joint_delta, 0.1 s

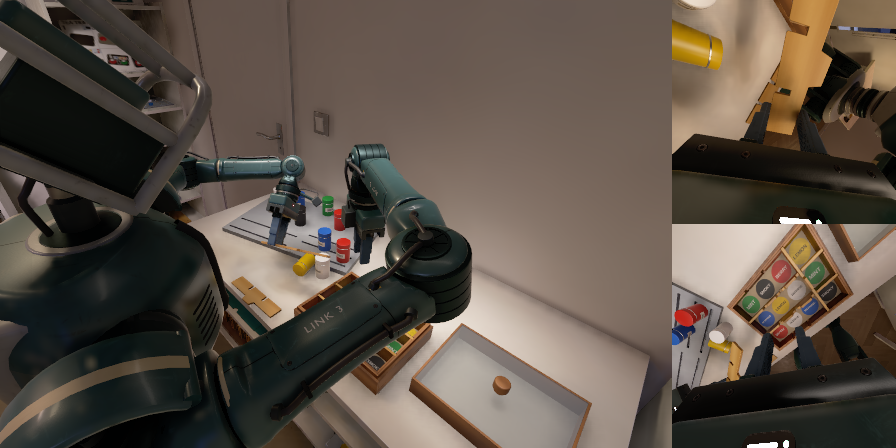R joints 104 3 -93 76 -75 92 -93, 459 54 1071, -1 -1 -100, -25 -97 1, 32. L joints 60 68 -62 99 118 -104 -14, 345 298 984, -47 -44 -76, -56 -52 65, 37. Torso joints 419. Base. Camera 127 -414 1500, 42 74 -53, 88 -48 2

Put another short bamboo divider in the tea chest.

R499501500502499498500500 L484471504472560521546463 B500500500
